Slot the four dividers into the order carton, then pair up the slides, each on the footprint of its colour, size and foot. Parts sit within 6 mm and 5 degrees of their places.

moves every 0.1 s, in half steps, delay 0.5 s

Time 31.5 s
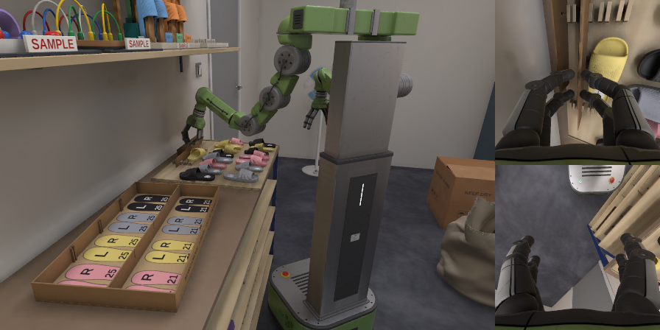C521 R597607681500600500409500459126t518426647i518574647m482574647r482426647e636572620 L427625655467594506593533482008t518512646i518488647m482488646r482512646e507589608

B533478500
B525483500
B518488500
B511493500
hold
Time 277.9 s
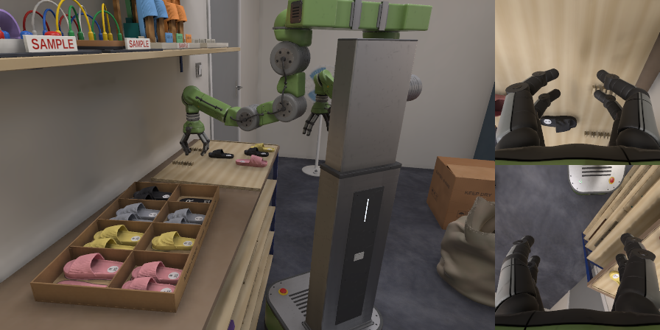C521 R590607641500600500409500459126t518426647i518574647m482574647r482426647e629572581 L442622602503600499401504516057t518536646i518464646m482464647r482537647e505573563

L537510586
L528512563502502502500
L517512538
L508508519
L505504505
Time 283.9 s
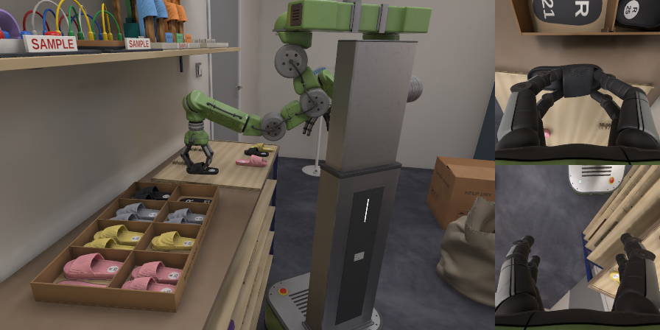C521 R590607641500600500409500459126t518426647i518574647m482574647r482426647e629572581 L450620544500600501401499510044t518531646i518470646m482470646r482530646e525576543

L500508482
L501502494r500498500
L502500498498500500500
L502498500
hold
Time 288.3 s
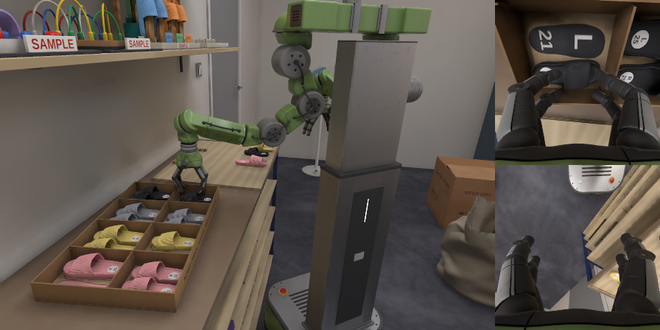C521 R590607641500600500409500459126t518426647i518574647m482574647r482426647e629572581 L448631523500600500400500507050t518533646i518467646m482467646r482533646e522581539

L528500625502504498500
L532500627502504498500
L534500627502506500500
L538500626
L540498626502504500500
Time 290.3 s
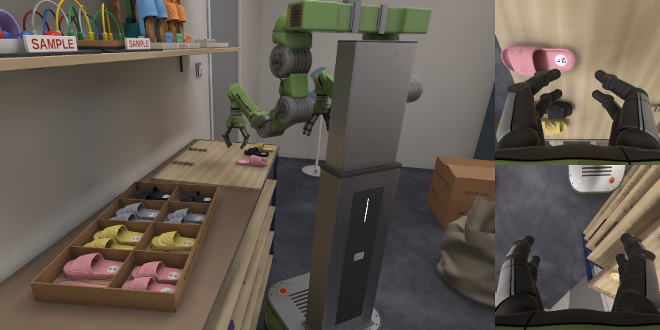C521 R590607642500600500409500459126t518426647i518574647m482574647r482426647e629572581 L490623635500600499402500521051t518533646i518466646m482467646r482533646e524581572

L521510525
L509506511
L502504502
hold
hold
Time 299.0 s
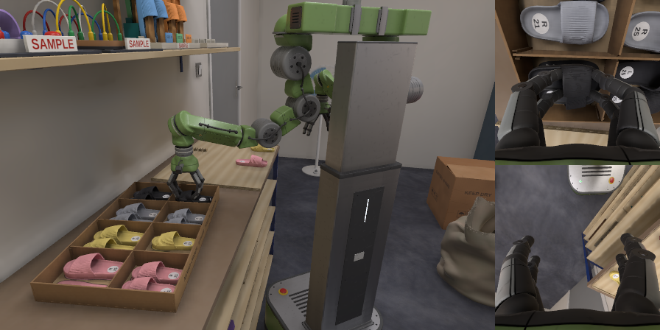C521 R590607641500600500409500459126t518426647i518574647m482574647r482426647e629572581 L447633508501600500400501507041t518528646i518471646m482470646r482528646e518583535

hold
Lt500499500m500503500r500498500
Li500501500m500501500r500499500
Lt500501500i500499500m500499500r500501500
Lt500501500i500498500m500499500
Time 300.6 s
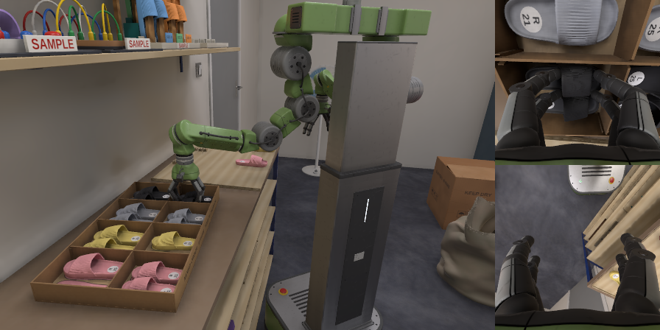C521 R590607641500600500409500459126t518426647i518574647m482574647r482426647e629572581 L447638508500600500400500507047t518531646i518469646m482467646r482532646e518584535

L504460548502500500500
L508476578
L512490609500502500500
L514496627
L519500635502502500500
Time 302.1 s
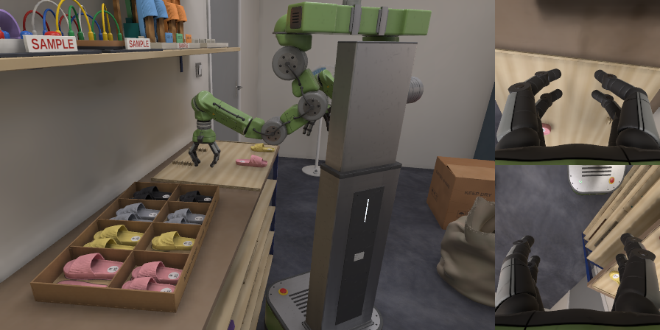C521 R590607641500600500409500459126t518426647i518574647m482574647r482426647e629572581 L457623569500600499401500510049t518533646i518467646m482467646r482532646e527582546

L556498626
L560498623502502500500
L564498623502504500500
L568498620
L569498618
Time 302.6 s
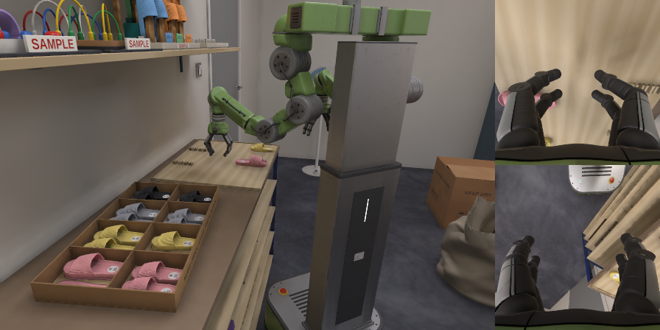C521 R590607642500600500409500459126t518426647i518574647m482574647r482426647e629572581 L470623606500600499401500513049t518533646i518467646m482467646r482532646e523584556

L573498616502502500500
L575498615502504500500
L579498613
L580500609504502499500
L577504599504502499500
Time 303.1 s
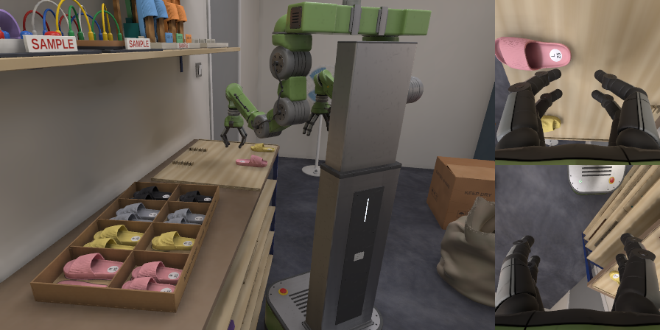C521 R590607642500600500409500459126t518426647i518574647m482574647r482426647e629572581 L487623638500600499401500515049t518533646i518467646m482467646r482532646e521583573

L568508588
L553512566504502499500
L538512546
L523510525
L510506513
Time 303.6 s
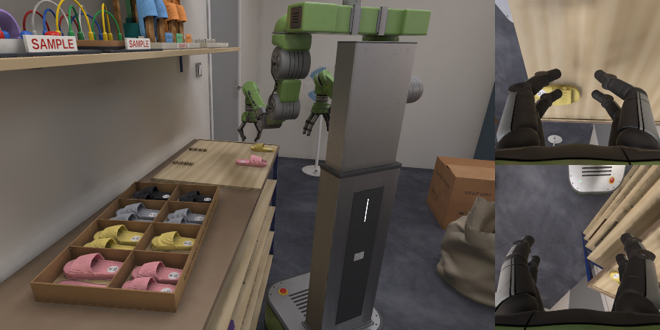C521 R590607642500600500409500459126t518426647i518574647m482574647r482426647e629572581 L507624667500600499401500517049t518533646i518467646m482467646r482532646e525578594

hold
Le498480502
hold
Le500482502
L500498498500500500500
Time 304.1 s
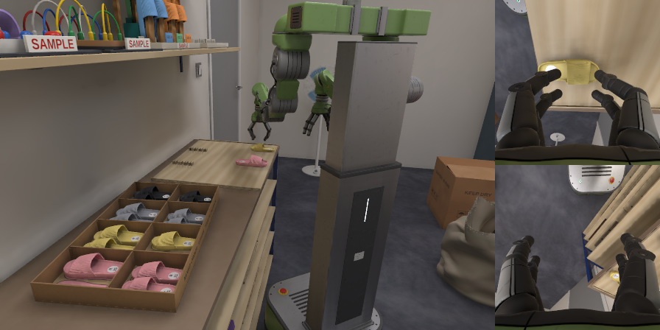C521 R590607642500600500409500459126t518426647i518574647m482574647r482426647e629572581 L517627678500600500402500518049t518533646i518467646m482467646r482532646e528574602

hold
Lt500503500i500497500m500498500r500503500
L499504496
L498512496
L496522497
L496528497500500500500
L498534496
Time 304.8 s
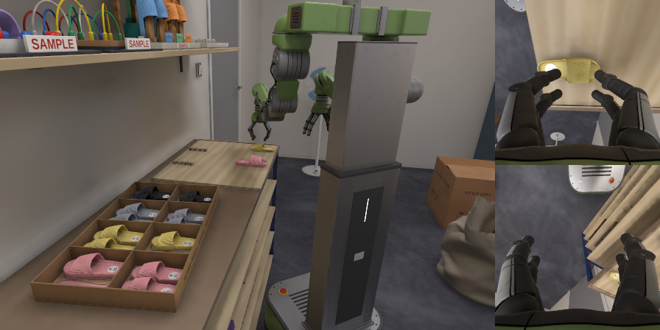C521 R590607642500600500409500459126t518426647i518574647m482574647r482426647e629572581 L517627678500600500402500518050t518533646i518467646m482467646r482533646e528574602

L499534496
L500526498
L500516498
L500506498
hold
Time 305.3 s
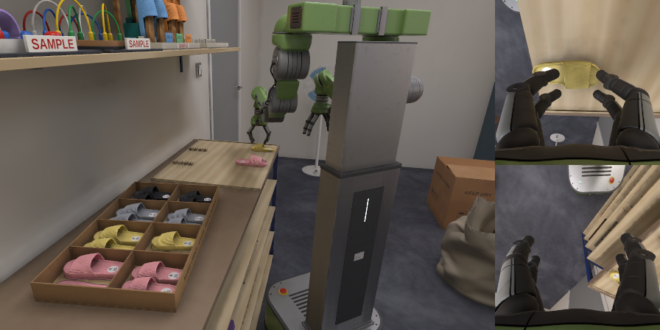C521 R590607642500600500409500459126t518426647i518574647m482574647r482426647e629572581 L516633678500600500402500518055t518535646i518465646m482465646r482535646e528575602

hold
hold
hold
L498498496
hold
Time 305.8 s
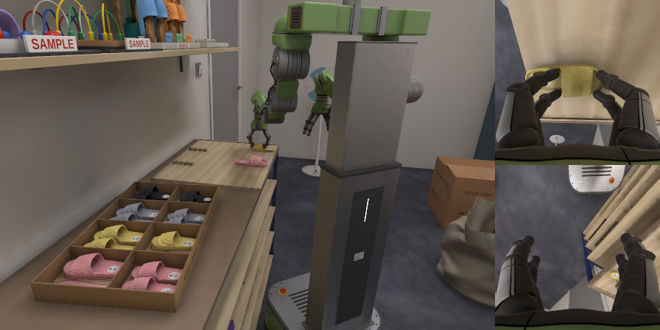C521 R590607642500600500409500459126t518426647i518574647m482574647r482426647e629572581 L516638678500600500402500518055t518535646i518465646m482465646r482535646e528576602

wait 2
Lt500496500i500505500m500505500r500495500
L500500498
Lt500496500
Lt500496500i500505500m500505500r500495500
Lt500496500i500500501m500499500r500500501
Lt500501500m500501500
L500488498t500498500i500506499m500506499r500495499
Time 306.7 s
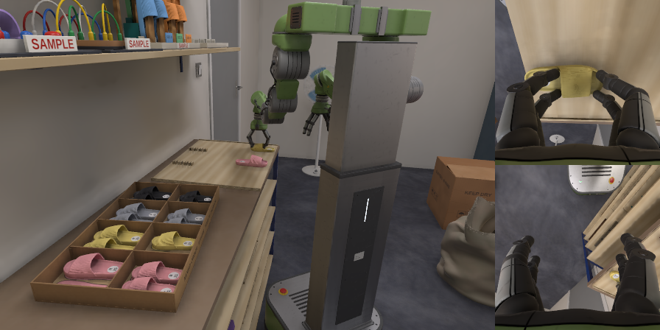C521 R590607642500600500409500459126t518426647i518574647m482574647r482426647e629572581 L515638678500600500402500518049t518533646i518467646m482468646r482532646e528576601

L502476498
L502458498t500496499r500494498
L501446496i500504499
L498438496r500495499
L493442493
L479456476t500498500
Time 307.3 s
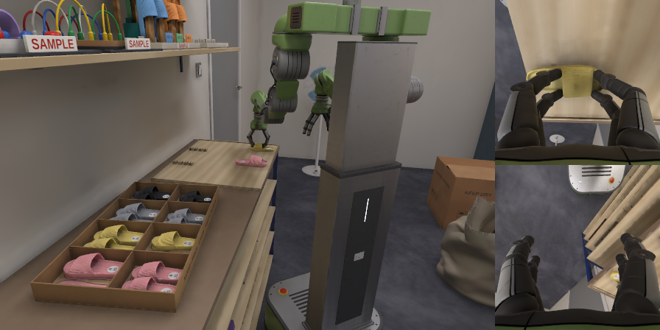C521 R590607642500600500409500459126t518426647i518574647m482574647r482426647e629572581 L515636678500600500402500518045t518531646i518470647m482470646r482531647e528576601

L462472456498498500500
L441486433
L425494415
L417500402
L416500398500498500500
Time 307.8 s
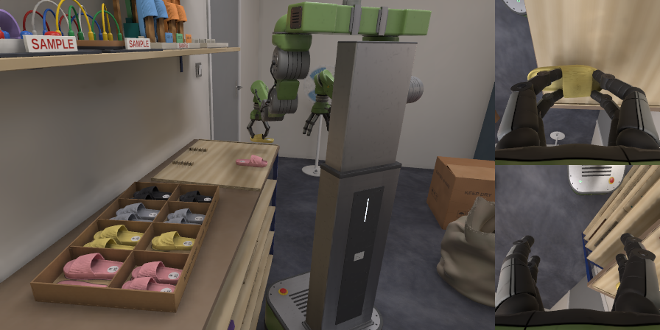C521 R590607642500600500409500459126t518426647i518574647m482574647r482426647e629572581 L514623677500600500402500518043t518530646i518470647m482470646r482530646e528573602

L420500395
L424500393498498500500
L430500390
L431500388498498500500
L435500385
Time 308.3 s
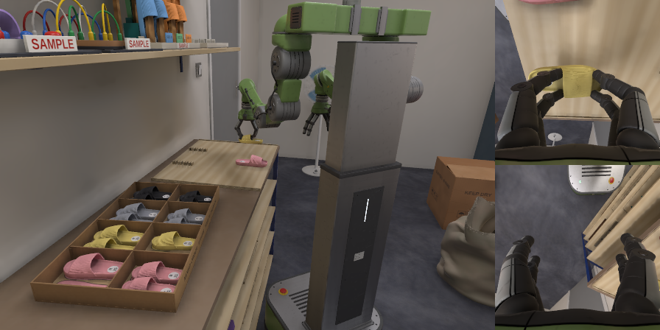C521 R590607641500600500409500459126t518426647i518574647m482574647r482426647e629572581 L495620654500600501401500517043t518530646i518471646m482471646r482530646e521579585

L439500383498498500500
L442502380
L446502380498498500500
L450500379
L454500377498498502500
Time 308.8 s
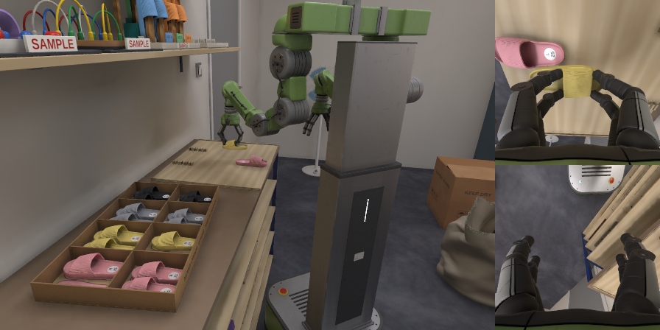C521 R590607642500600500409500459126t518426647i518574647m482574647r482426647e629572581 L478620629500600501401500515043t518530646i518471646m482471646r482530646e519581570

L460500374
L466500373496498501500t500498499
L469500371
L471500369498498500500
L475500368t500498500
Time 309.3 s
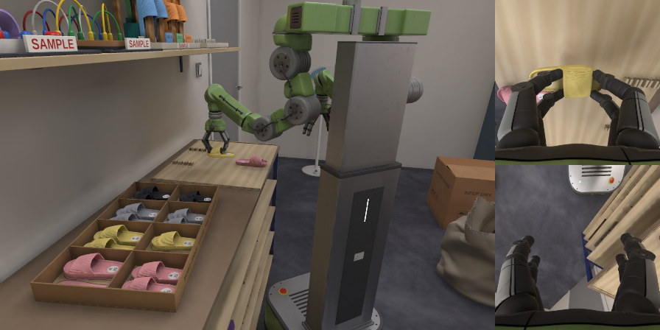C521 R590607641500600500409500459126t518426647i518574647m482574647r482426647e629572581 L462620595500600501401500513043t518530646i518471646m482471646r482529646e522581553

L481500369498498500500
L487502369
L489500366498498500500
L495500368498498500500
L499500367
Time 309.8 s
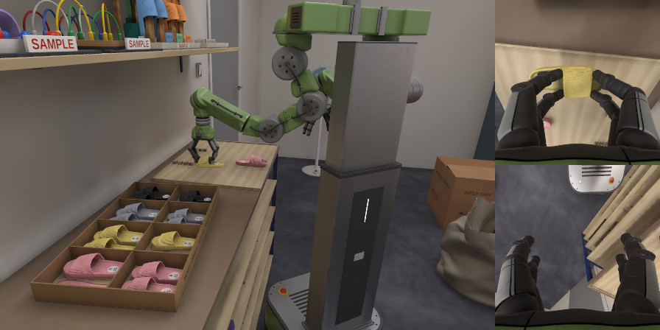C521 R590607641500600500409500459126t518426647i518574647m482574647r482426647e629572581 L454620566500600501401500512042t518529646i518471646m482471646r482529646e525580547

L501500369496498501500
L506500370
L509504380
L510508392498498500500
L509510416
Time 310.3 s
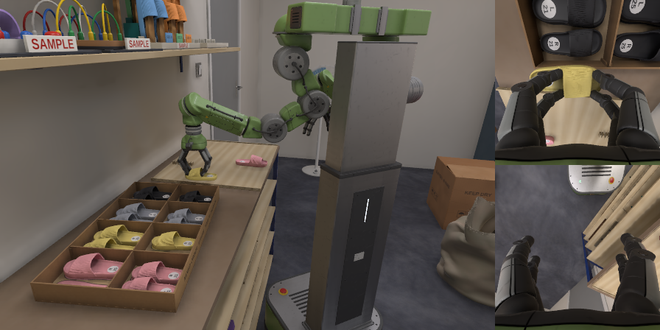C521 R590607641500600500409500459126t518426647i518574647m482574647r482426647e629572581 L451620529501600501401500510042t518529646i518471646m482471646r482529646e524578540

L508510438
L506508465
L504508485
hold
hold
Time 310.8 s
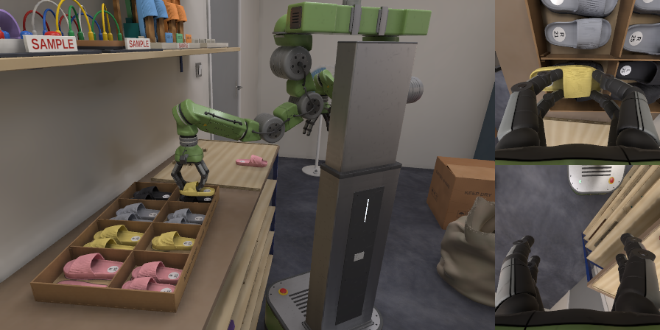C521 R590607641500600500409500459126t518426647i518574647m482574647r482426647e629572581 L453622500501600501400501508042t518529646i518471646m482471646r482529646e519576533

L502498500
Lm500504499
hold
hold
Le507478505
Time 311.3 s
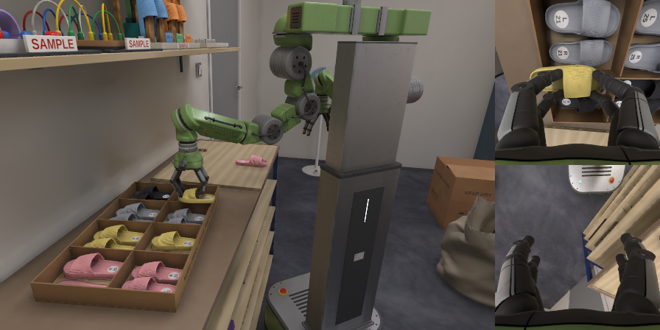C521 R590607641500600500409500459126t518426647i518574647m482574647r482426647e629572581 L453623495501600500400501509042t518529646i518471646m482471646r482529646e518577532

L504500501
hold
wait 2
B497502500
B490508500
B479516500
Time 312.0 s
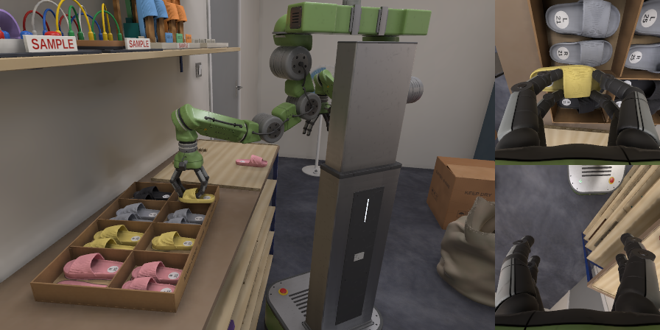C521 R590607641500600500409500459126t518426647i518574647m482574647r482426647e629572581 L453623495501600500400501509042t518529646i518471646m482472646r482529646e519575532

B468523500
B459530500
Le504488503 B453534500
B449538500
B448538500
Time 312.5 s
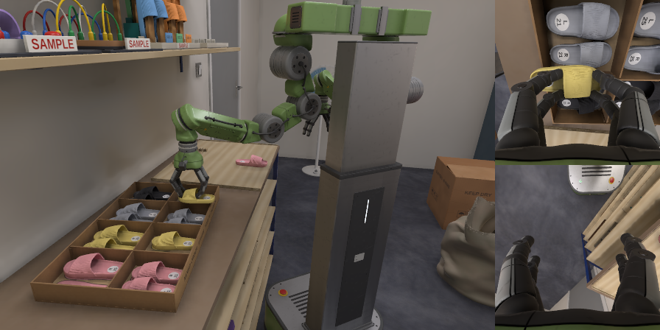C521 R589608638500600499409500459126t518426647i518574647m482574647r482426647e628572576 L453623492500600499400500509042t518529646i518471646m482472646r482529646e518575527

B449537500
B454534500
B461529500
B469523500
B479515500
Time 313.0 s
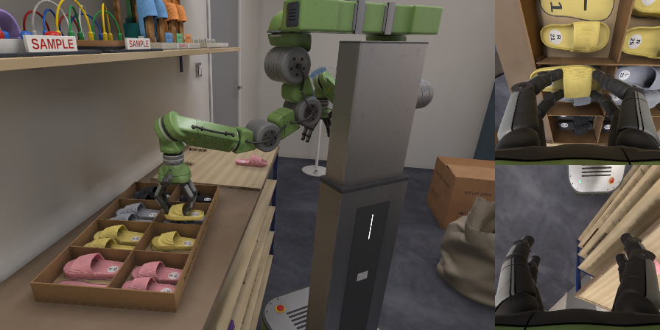C521 R583607610500600500409500459126t518426647i518574647m482574647r482426647e623572553 L447624464501600500400501509042t518529646i518471646m482472646r482529646e513575505

B490508500
hold
hold
hold
hold
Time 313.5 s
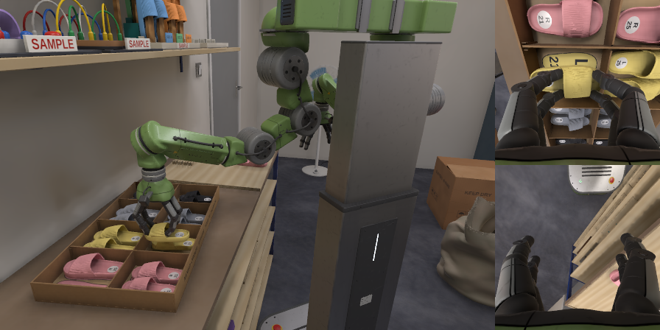C521 R577606582500600500409500459126t518426647i518574647m482574647r482426647e616572524 L441624436500600500400500509042t518529646i518471646m482472646r482529646e507575475

hold
hold
hold
hold
hold
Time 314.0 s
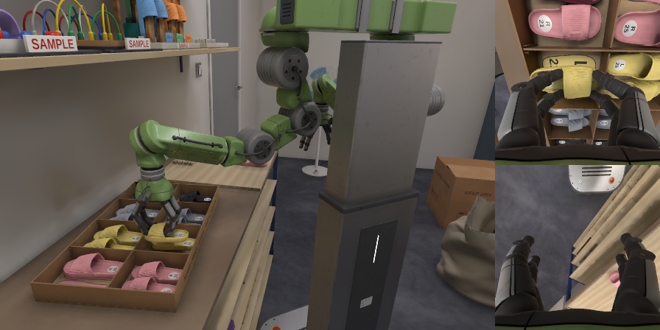C521 R577607584500600500409500459126t518426647i518574647m482574647r482426647e616572523 L441623438501600500400501509042t518529646i518471646m482472646r482529646e506575474

L504500501
L506504497
L505516495500502500500
L505526495
L506538497500502502500
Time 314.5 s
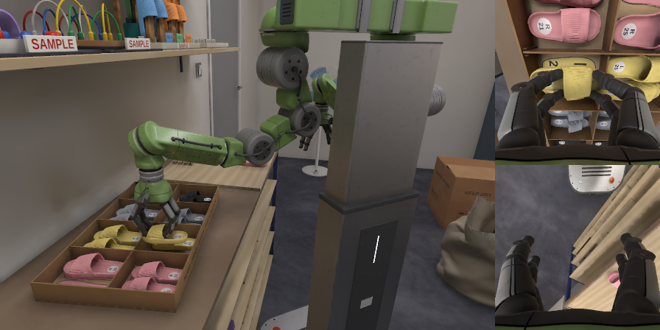C521 R577607583500600500409500459126t518426647i518574647m482574647r482426647e616572523 L441623437501600500400501509042t518529646i518471646m482472646r482529646e506575474

L504544498
L502544500
L502540502500500500500
L502532502
L502520500
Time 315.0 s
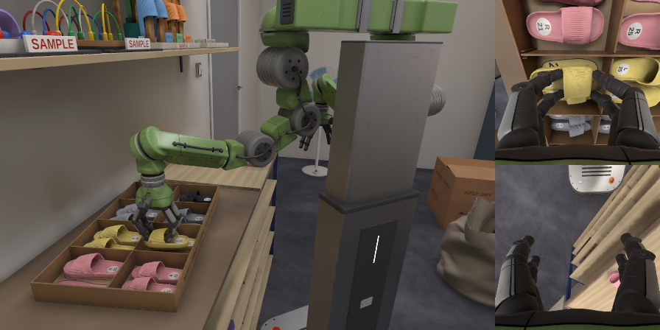C521 R577607583500600500409500459126t518426647i518574647m482574647r482426647e616572523 L442629436500600500400500510042t518529646i518471646m482472646r482529646e507577474

L502508500
hold
hold
hold
hold
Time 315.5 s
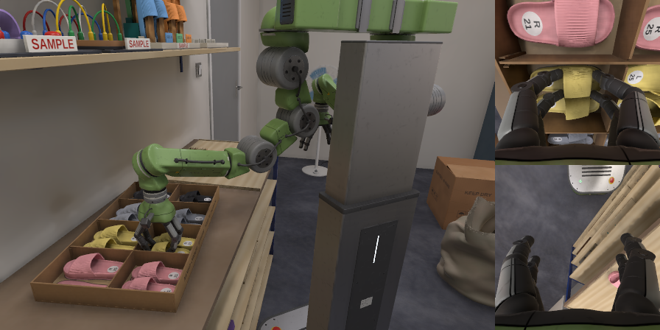C521 R577607583500600500409500459126t518426647i518574647m482574647r482426647e616572523 L442638436500600500400500510042t518529646i518471646m482472646r482529646e508581474

Lt500499500i500501500m500502500r500498500
Lt500501500i500501500m500501500r500499500
Li500499500m500499500r500501500
Lt500502500i500498500m500498500r500502500
Lt500502500i500497500m500497500r500503500
Lr500502500
hold
Lt500501500i500499500m500499500
L500500500i500499500m500499500
Lr500501500
L500494500m500499500
L500484500
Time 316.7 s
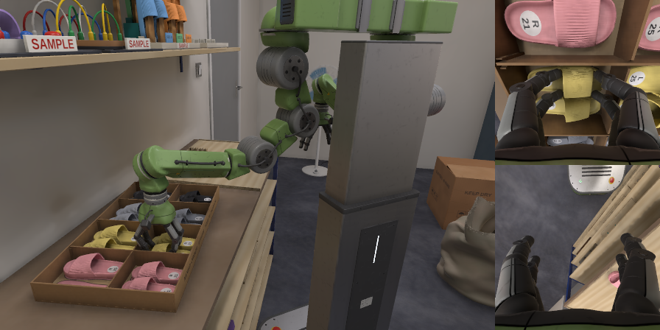C521 R577607583500600500409500459126t518426647i518574647m482574647r482426647e616572523 L442639436500600500400500510048t518532646i518468646m482468646r482532646e508581475

L502468500
L502452500
L501442504
L499440510
L498450533
L494466563
L492482594
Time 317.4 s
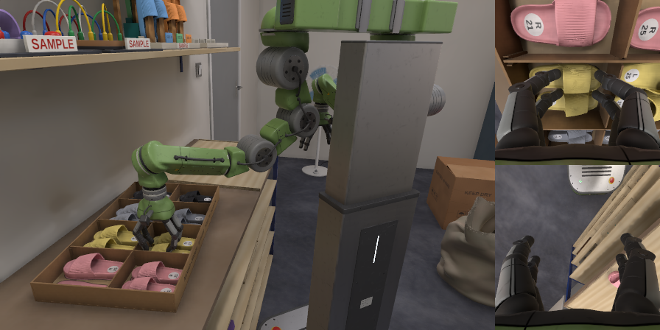C521 R577607583500600500409500459126t518426647i518574647m482574647r482426647e616572523 L442634436500600500400500510049t518532646i518468646m482468646r482533646e508580474

L491492616500502502500
L494498628
L499500631502500502500
L501500631502500502500
L505500630
